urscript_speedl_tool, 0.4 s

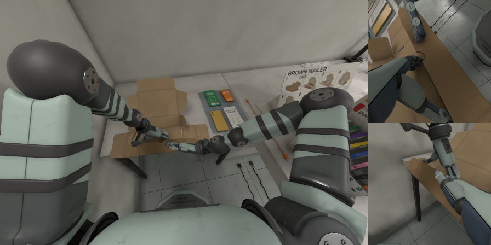R -33 538 183, -52 71 -48, -65 4 76, 26, tips 46 87 62, 22 121 81, 4 131 84, -11 116 88. L -160 566 285, -31 94 -11, -89 -33 -31, 81, tips 13 30 90, 18 -110 90, 4 -108 91, -10 -111 88. Base. Head -5 54. Camera 1340, 0 81 58, 100 0 0

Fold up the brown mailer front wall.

speedl(in_tool([-0.001, 0.000, 0.000, 0.00, 0.00, 0.00]), a=5) # right
rq_move(173) # right
set_thumb([0.000, 0.000, 0.000]) # right
set_index([0.000, 0.000, 0.000]) # right
set_middle([-0.001, -0.002, 0.001]) # right
set_ring([-0.006, 0.006, -0.011]) # right
speedl(in_tool([0.072, -0.022, -0.027, -0.20, 0.47, -1.00]), a=5) # left
rq_move(0) # left
set_thumb([0.001, 0.002, -0.002]) # left
set_index([0.000, 0.000, 0.000]) # left
set_middle([0.000, -0.004, 0.000]) # left
set_ring([0.000, 0.000, 0.000]) # left
set_base([0.000, 0.000, 0.000])
set_head([0.00, 0.00])
